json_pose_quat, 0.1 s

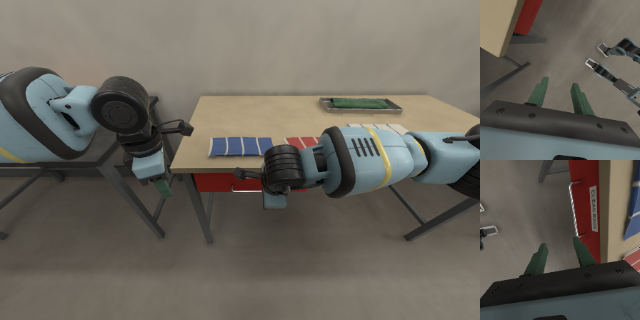R 492 -81 873, 36 1 -93, 93 1 36, 50. L 458 185 968, 2 0 -100, -93 -37 -2, 44. Base. Head 0 43. Camera 207 0 1286, 73 0 -68, 0 -100 0
{"right": {"position": [0.492, -0.081, 0.873], "rotation": [0.127, 0.692, 0.699, 0.131], "gripper": 0.050}, "left": {"position": [0.458, 0.185, 0.968], "rotation": [0.008, -0.828, 0.561, -0.008], "gripper": 0.044}, "base": [0.000, 0.000, 0.000], "head": [-0.001, 0.752]}

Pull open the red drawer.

{"right": {"position": [0.517, -0.069, 0.841], "rotation": [0.169, 0.683, 0.690, 0.173]}, "left": {"position": [0.470, 0.205, 0.974], "rotation": [0.006, -0.865, 0.502, -0.004]}, "head": [-0.001, 0.755]}
